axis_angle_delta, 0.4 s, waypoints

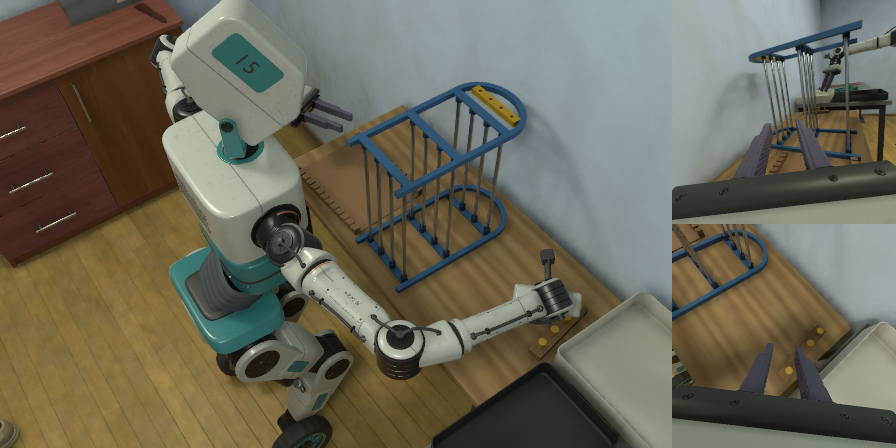R 481 -535 896, 39 33 -86, 67 -74 2, 36. L 438 197 924, 43 -90 0, -90 -43 0, 40. Base. Camera -246 -1008 2189, 29 56 -78, 84 -54 -8

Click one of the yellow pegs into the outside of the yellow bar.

right position: 0.0 -3.4 -9.4; rotation: 0.42 -0.29 -0.86 8.2
left position: 0.0 0.0 0.0
base: 0.0 0.0 0.0
